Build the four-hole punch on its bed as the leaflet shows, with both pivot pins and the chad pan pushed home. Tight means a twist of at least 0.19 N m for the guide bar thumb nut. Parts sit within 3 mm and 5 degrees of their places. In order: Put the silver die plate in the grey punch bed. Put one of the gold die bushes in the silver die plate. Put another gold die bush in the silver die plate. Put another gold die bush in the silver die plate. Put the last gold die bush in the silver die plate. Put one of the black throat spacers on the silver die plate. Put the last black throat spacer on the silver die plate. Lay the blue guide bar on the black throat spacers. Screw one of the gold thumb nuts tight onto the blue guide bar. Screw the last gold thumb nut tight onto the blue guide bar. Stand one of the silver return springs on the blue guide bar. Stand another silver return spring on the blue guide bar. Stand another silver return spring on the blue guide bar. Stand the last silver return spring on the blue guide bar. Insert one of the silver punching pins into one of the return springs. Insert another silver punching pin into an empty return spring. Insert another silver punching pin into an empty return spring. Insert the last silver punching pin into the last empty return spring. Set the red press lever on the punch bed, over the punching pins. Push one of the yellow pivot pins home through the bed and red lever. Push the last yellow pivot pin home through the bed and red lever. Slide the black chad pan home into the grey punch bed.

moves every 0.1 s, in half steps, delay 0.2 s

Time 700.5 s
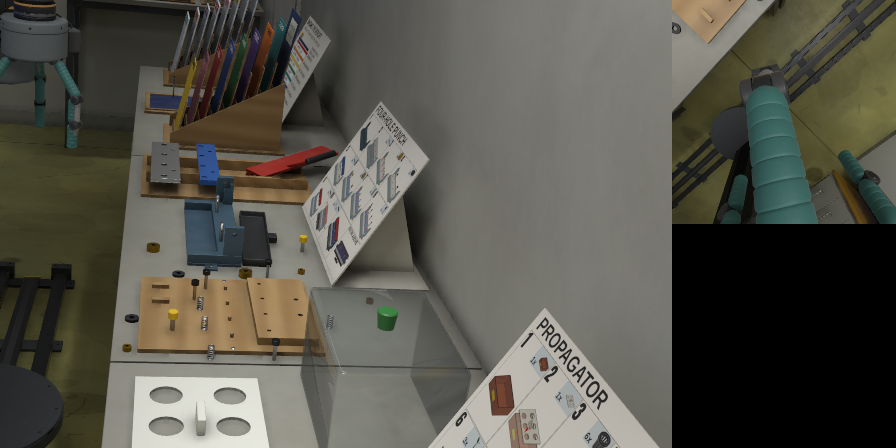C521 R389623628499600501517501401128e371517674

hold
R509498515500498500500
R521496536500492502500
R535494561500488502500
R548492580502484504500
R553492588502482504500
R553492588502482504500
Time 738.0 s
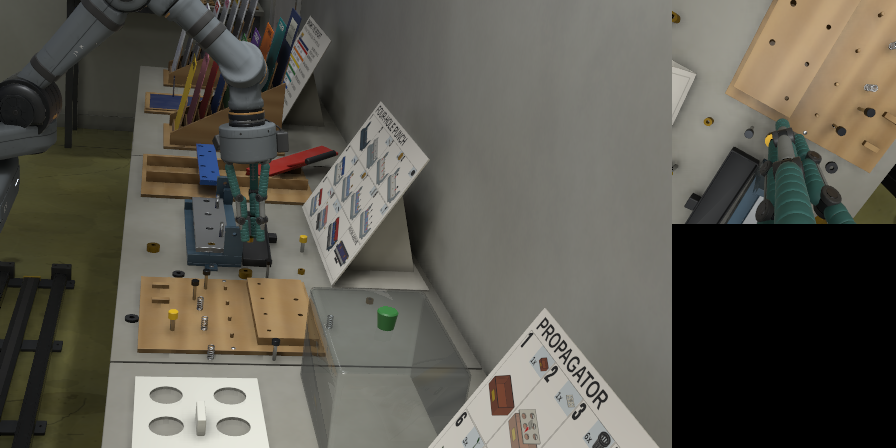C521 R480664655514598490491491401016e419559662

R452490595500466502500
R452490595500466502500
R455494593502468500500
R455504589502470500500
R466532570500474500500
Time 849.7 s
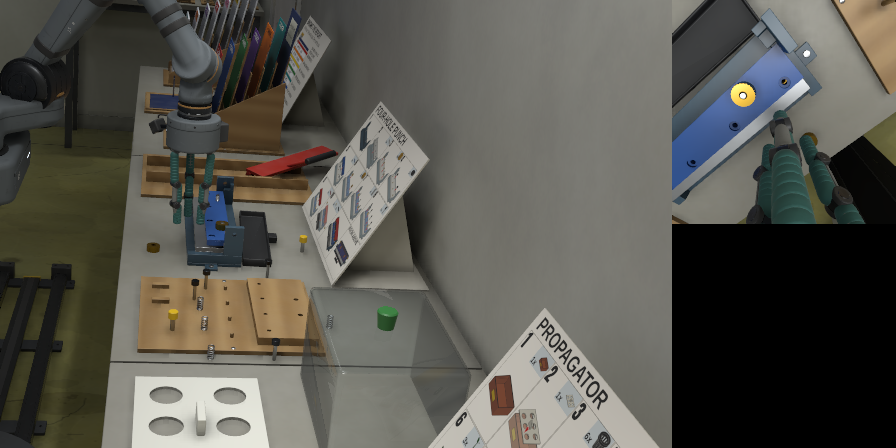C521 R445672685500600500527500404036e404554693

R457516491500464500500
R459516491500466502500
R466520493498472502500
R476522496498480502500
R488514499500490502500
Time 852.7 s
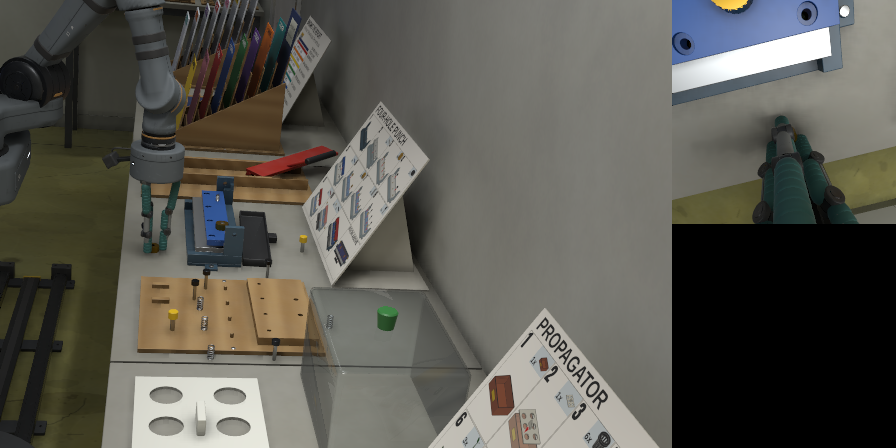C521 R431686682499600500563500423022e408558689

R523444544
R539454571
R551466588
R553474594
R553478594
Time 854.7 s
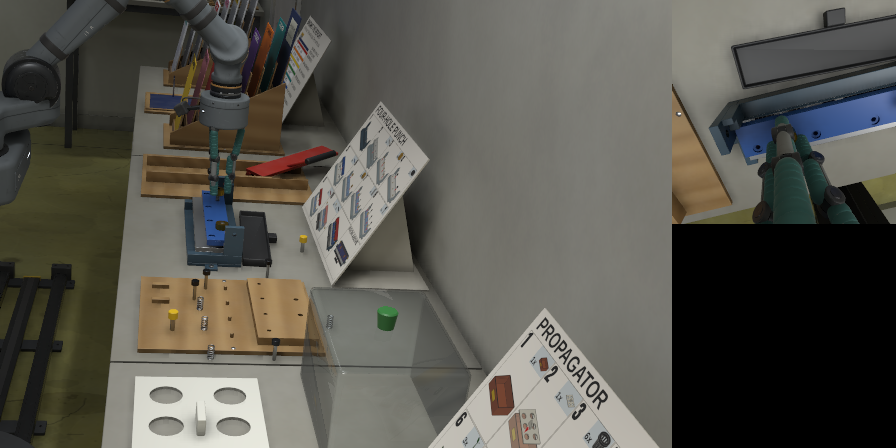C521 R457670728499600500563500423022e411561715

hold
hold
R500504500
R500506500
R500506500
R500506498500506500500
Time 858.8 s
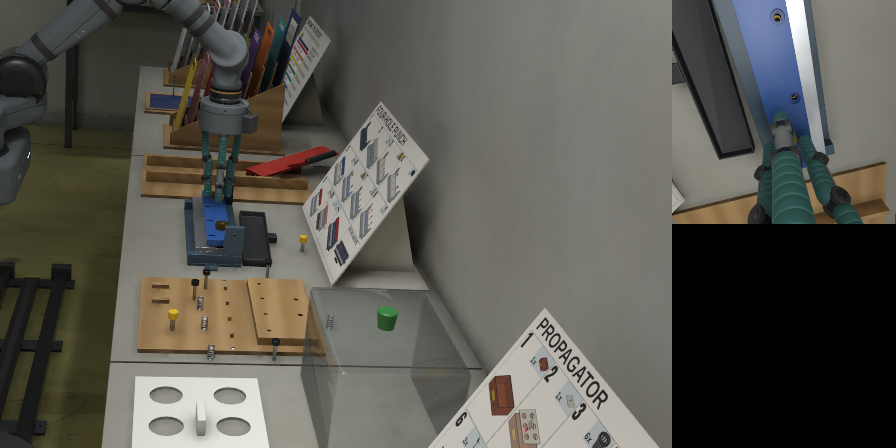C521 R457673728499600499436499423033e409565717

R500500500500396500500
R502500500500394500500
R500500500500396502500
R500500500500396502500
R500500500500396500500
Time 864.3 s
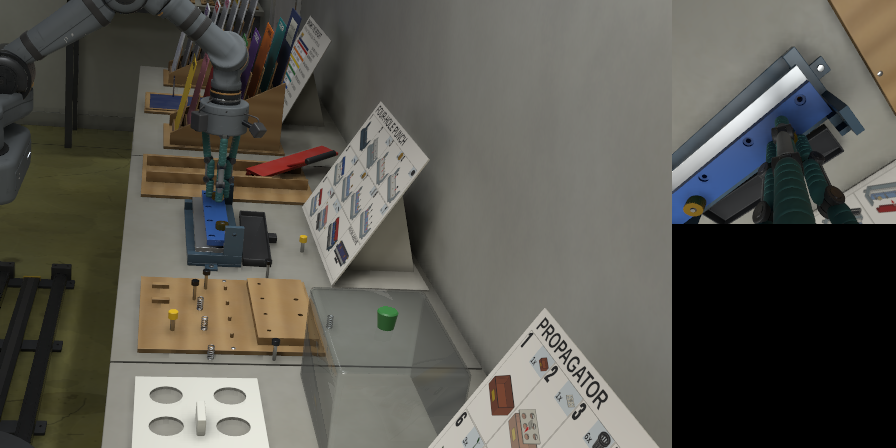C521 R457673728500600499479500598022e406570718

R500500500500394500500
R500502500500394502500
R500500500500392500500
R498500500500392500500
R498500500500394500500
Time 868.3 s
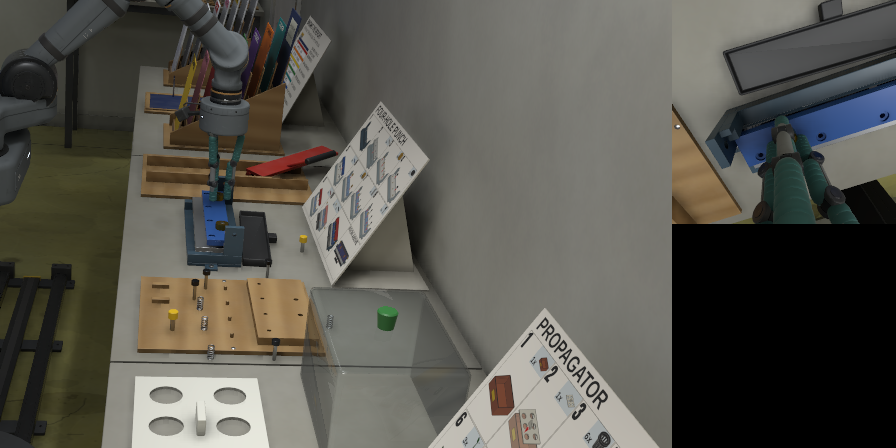C521 R457673728499600500538500408022e411563716

R500498498498608500500
R500498498498608500500
R500498498500606500500
R500498498500606500500
R500498500498606500500
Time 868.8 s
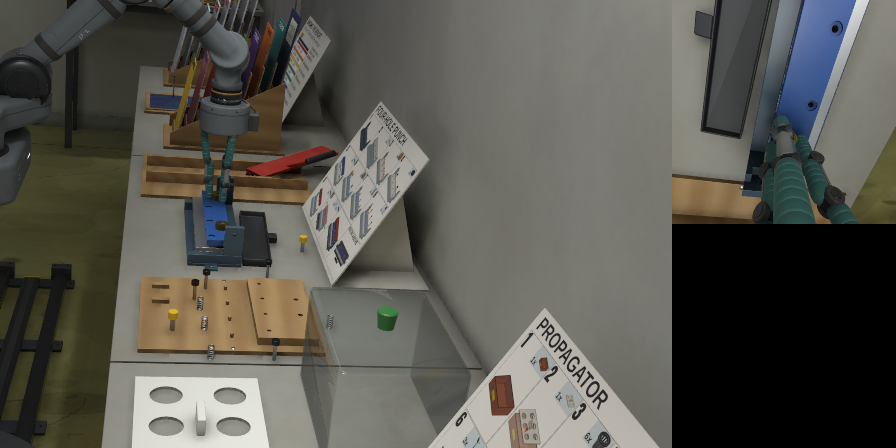C521 R457673728499600500441499419022e410565717

R498498500498608500500
R498498500500608500500e486514505
R500498500500606500500
R500498500498606500500
R500498500500606500500
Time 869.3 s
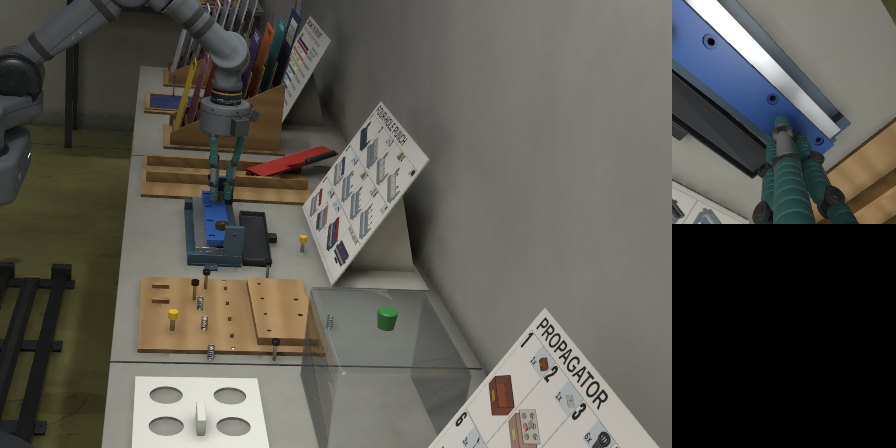C521 R457673728499600500400499507022e408568718

R500498500500606500500
R500498500498608500500
R500498500500606500500
R500498500500598500500
R500498500500562500500
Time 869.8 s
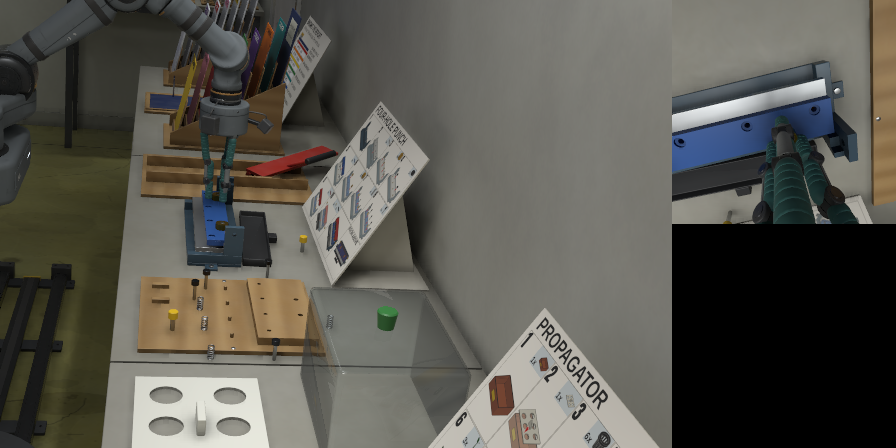C521 R457673728499600500454500589022e407569718

hold
hold
R500498500500500500500
hold
R500498500500492500510
R500498500500454500500
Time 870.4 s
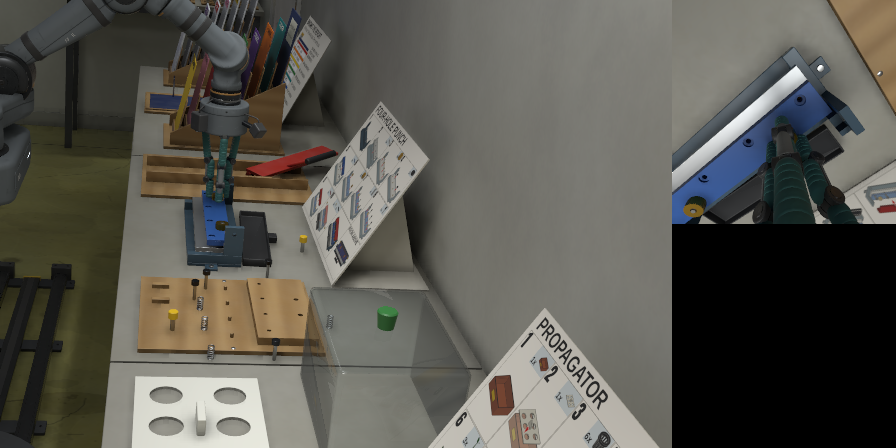C521 R457673728499600500480500598022e406570718

R500498500500416500500
R500502500500398500500
R500502502500394500500
R500500500500392500500
R498500500500392500500
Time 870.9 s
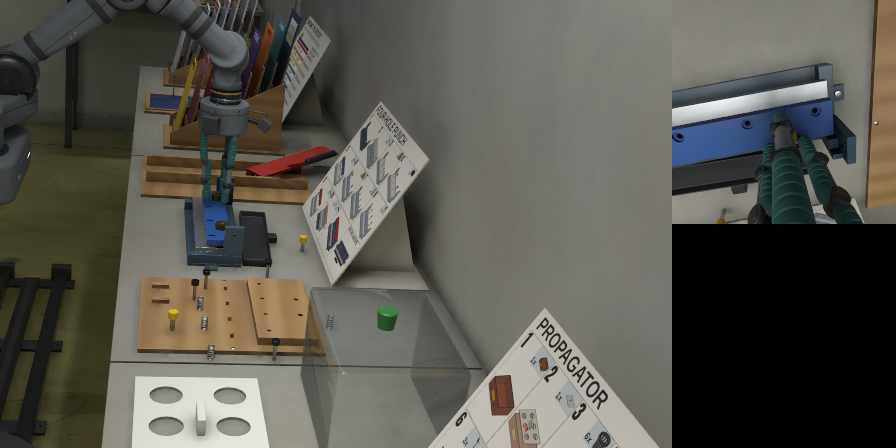C521 R457673728500600499419500559033e407568718

R500500500500392500500
R500500500500394500500e502496498
R500500500500396500500
R500500500500394500500
R500500500500394500500
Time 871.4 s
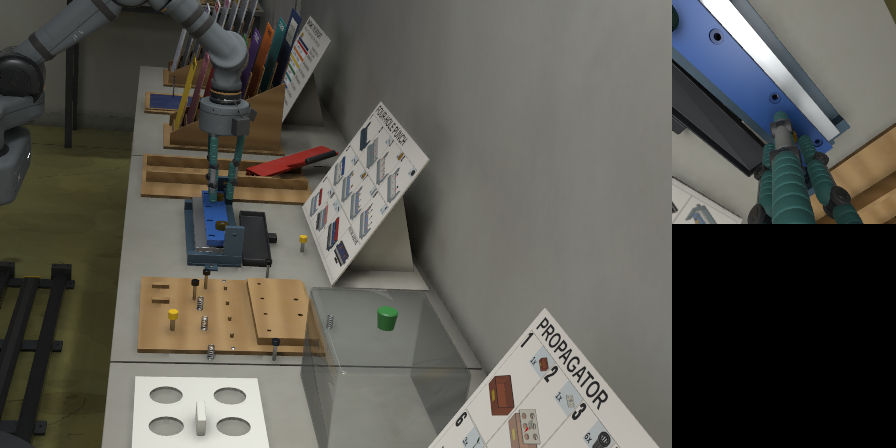C521 R457673728500600499407499462033e408566718

R500500498500394502500
R500500500500394502500
R500500500500394500500
R500500500500394500500
R500500500500394500500e502498498
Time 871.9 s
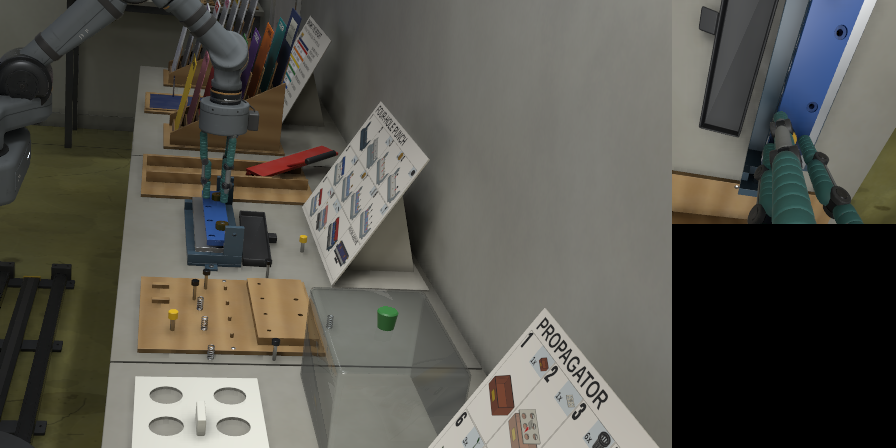C521 R457673728500600499483499401033e410564717

R500500500500394500500
R498500500500392502500
R500500500500392502500
R502500500500394500500
R500500500500394500500
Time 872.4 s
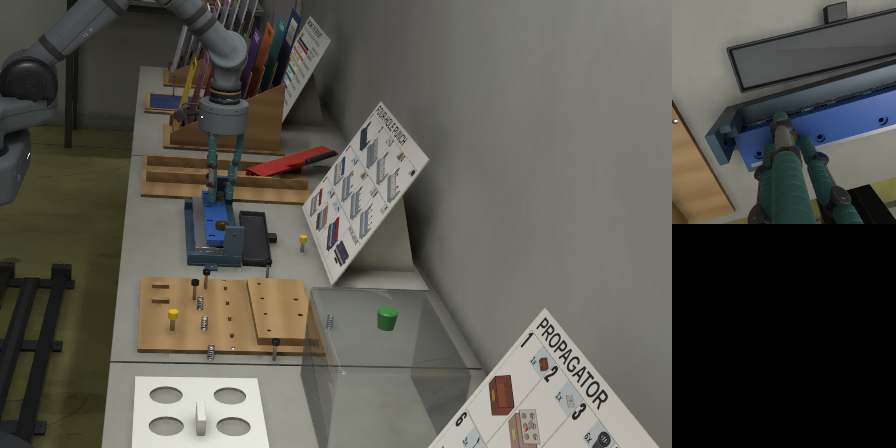C521 R457673728499600499568500427033e411563716

R500500500500394500500
R500500500500394502500
R500500500500394502500
R500500500500394500500
R500500500500394500500e502496496
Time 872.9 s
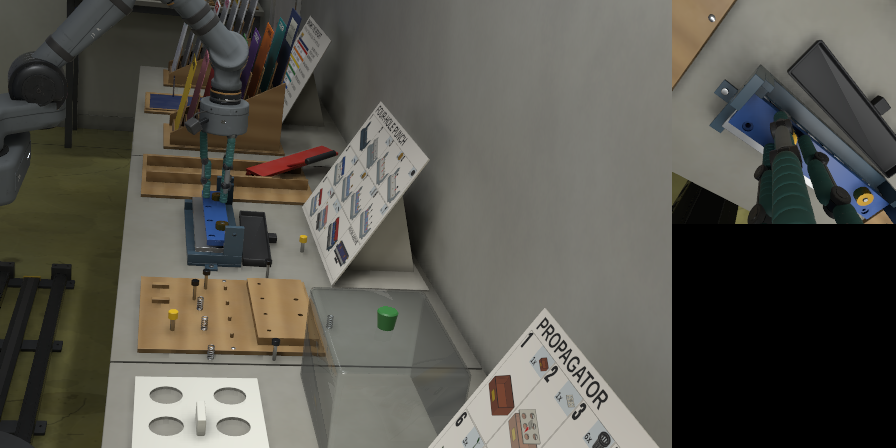C521 R457673728499600499596501529033e414561714

R500500498500394500500
R500500500500408500483
R500500500500482500500
R500500500500564500500
R500500500500602500500
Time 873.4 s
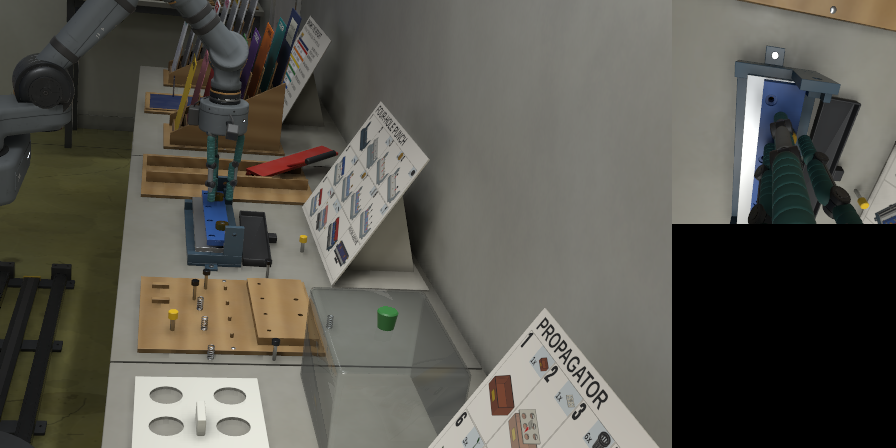C521 R457673728500600499552501585027e415560713

R502500500500608500500
R500500500500608500500e491508509
R500500500500608500500
R500500500500606500490
R500500498500606500500
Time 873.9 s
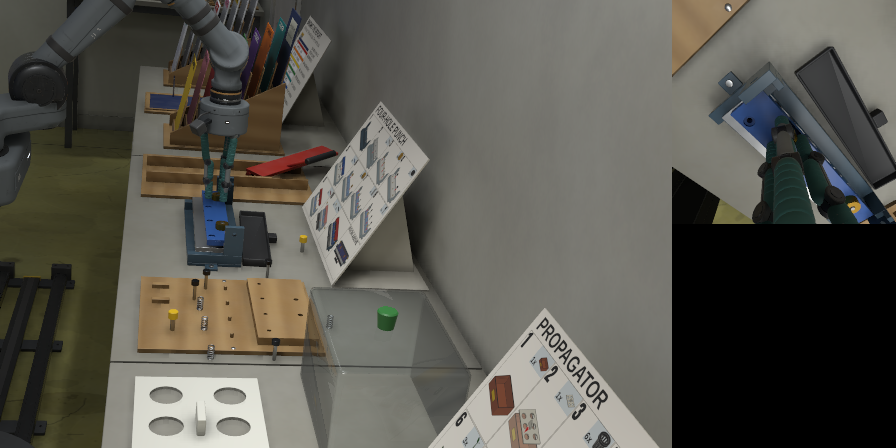C521 R457673728499600499600501503023e413562715

R500500498500606498500
R500500498500608498500
R500500498500608500500
R500500498500606500500
R500500498500606500500e489512507
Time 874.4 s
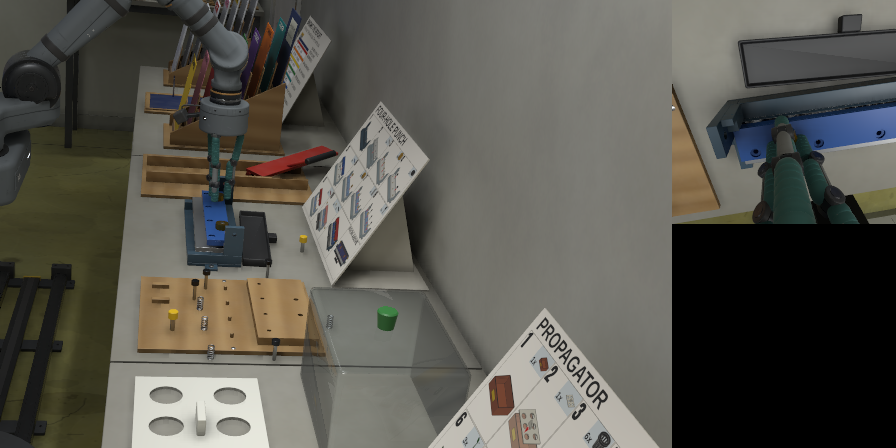C521 R457673728499600499555500417022e412563716

R500500498500608500500
R500500498500608500500
R500500500500606500500
R500500500500606500500
R500500500500608500500
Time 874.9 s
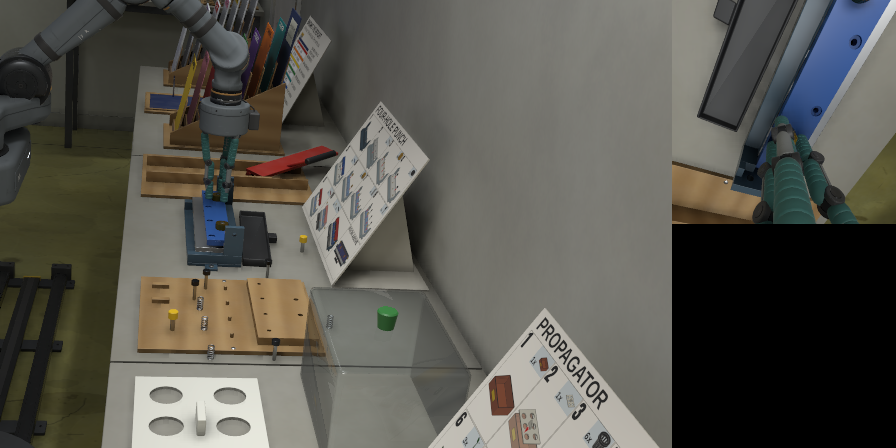C521 R457673728499600500458499409022e410565717

R500500500500606500500
R500500500500606500500
R500500500500608500500
R500500500500608500500
R500498500500606500500
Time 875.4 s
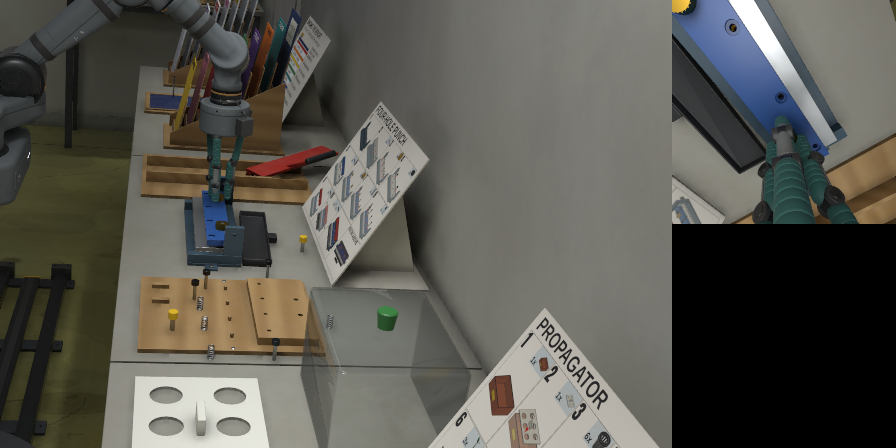C521 R457673728499600500401499488022e409567718

R500498500500606500500
R500498500500608500500e492514503
R500498500500608500500
R500498500500606500500
R500498500500600500500
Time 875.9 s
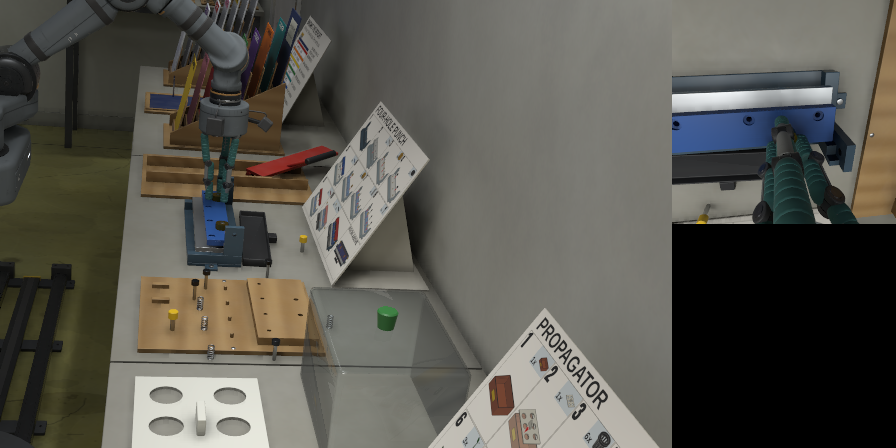C521 R457674728499600500437500578022e407569718

R500498500500562500500
hold
hold
hold
R500498500500454500510
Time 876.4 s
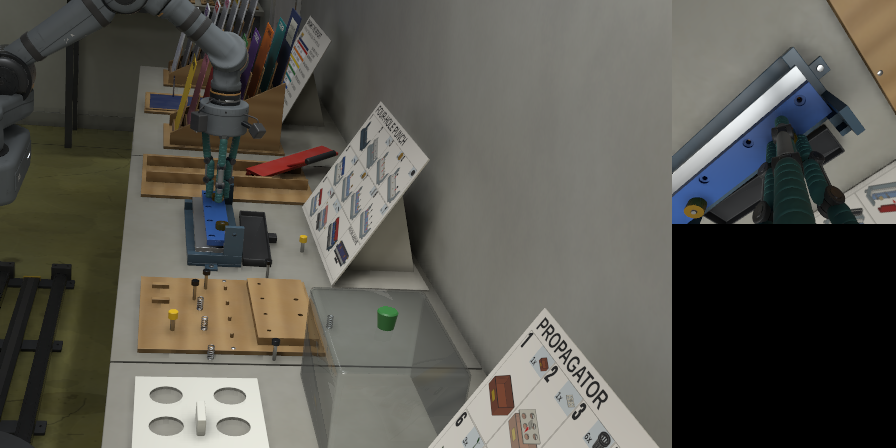C521 R457674728499600500480500598022e406570718

R500498500500410500500
R500500500500394500500
R500502500500394500500
R500500500500392500500
R498500500500392500500
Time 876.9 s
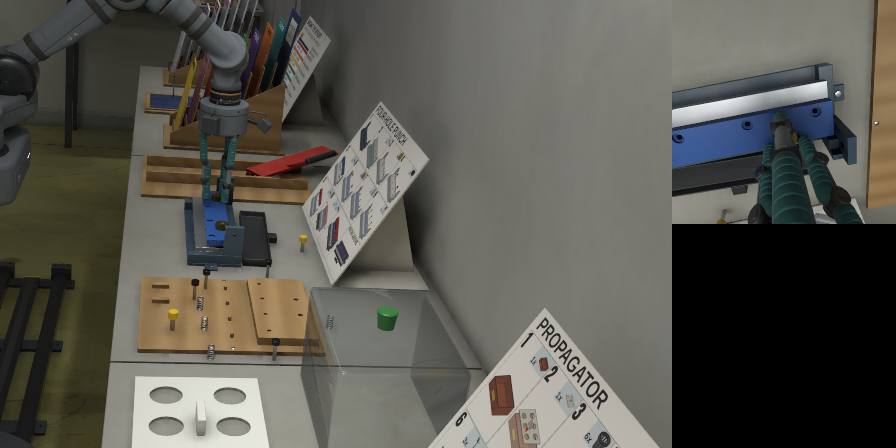C521 R457673728500600500419500559033e407568718

R500500500500392500500
R500500500500394500500
R500500500500394500500e500500500
R500500500500394500500
R500500500500394500500
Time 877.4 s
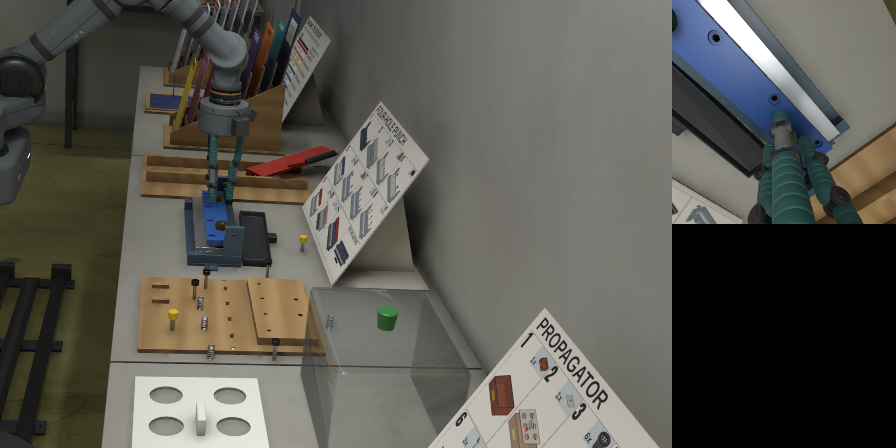C521 R457673728500600500408499462033e408566718

R502502500500392500500
R500502500500394500500
R498500500500394500500
R500498500500394500500
R500500500500394502500
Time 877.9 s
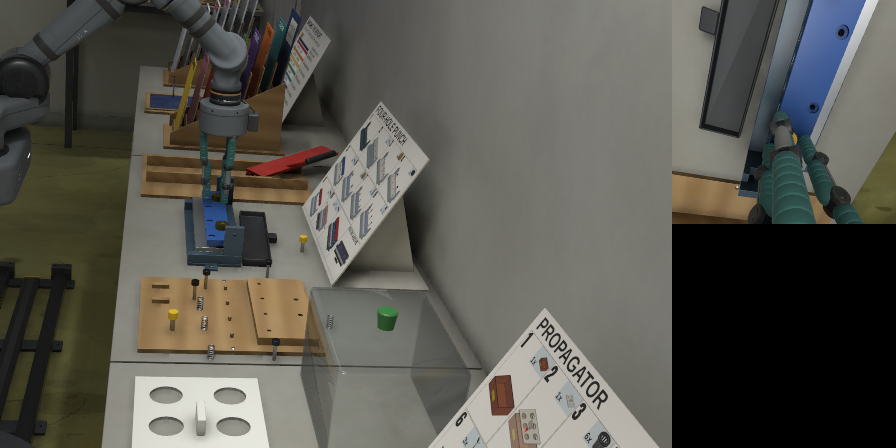C521 R457673728500600499484499401033e410564717

R500500500500392502500
R500500500500392500500
R500500500500394500500
R500500500500394500500
R502500500500392500500
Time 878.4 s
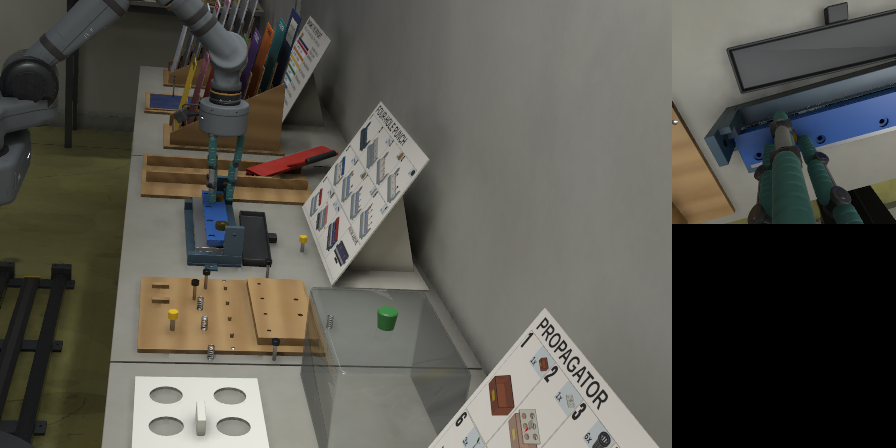C521 R457673728500600499575500434033e412562716

R500500500500394502500
R500500500500394502500e504500498
R500500500500394500500
R498500500500394500500
R500500500500394500500
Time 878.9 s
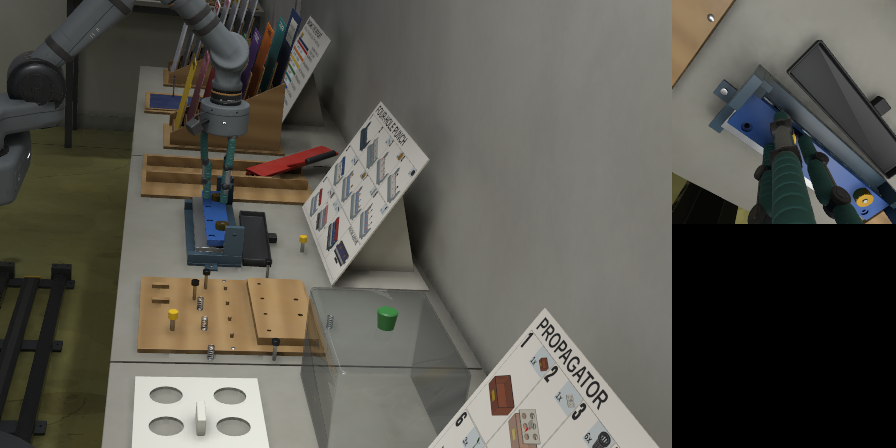C521 R457673728499600499598501519033e413561715

R502500500500392500500
R500500500500408500483
R500500500500484500500
R500500500500564500500
R500500500500602500500
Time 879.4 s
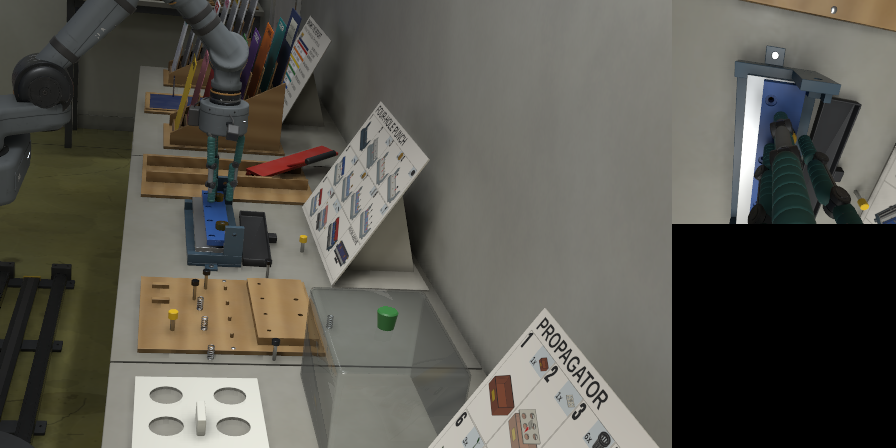C521 R457673728500600499548501588031e415560713

R500500498500608500500
R500500498500606500500
R500500498500608500500
R500500498500608500490e489510509
R500500498500606500500
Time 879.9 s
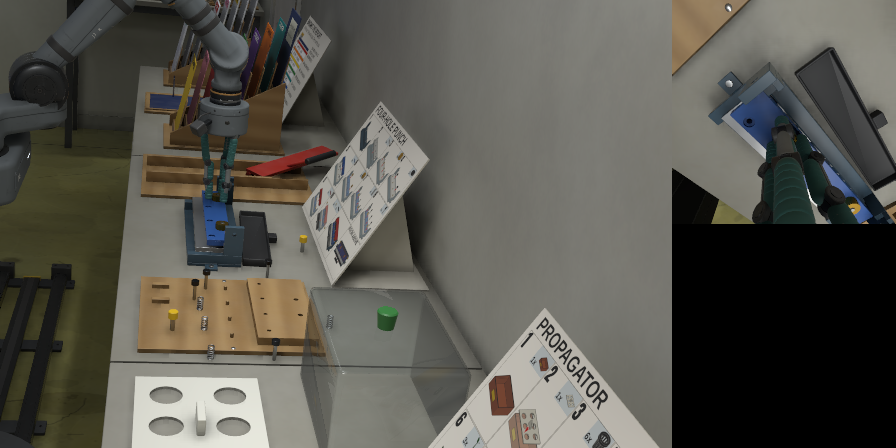C521 R457673728499600499600501503023e414561715

R500500498500606500500
R500500498500606500500
R498500500500606500500
R498500500500606500500
R498500500500608500500
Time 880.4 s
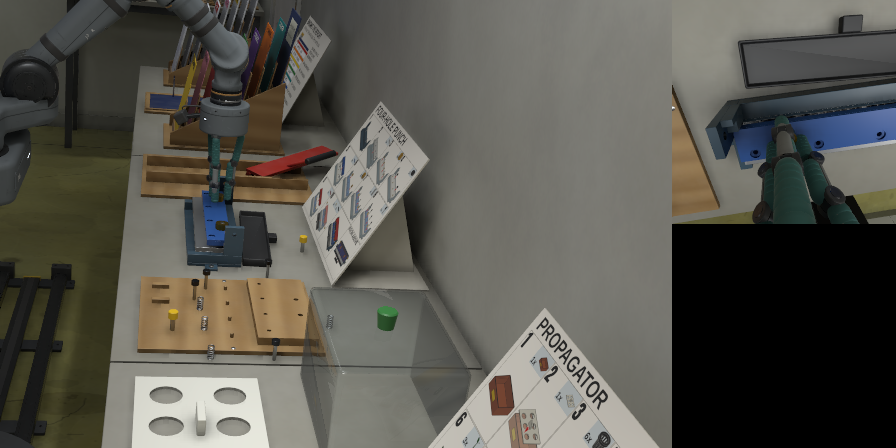C521 R457674728499600500564500423022e412563716

R498500500500606500500
R498500500500606500500
R500500500500608500500
R500500500500606500500
R500500500500606500500e490512505
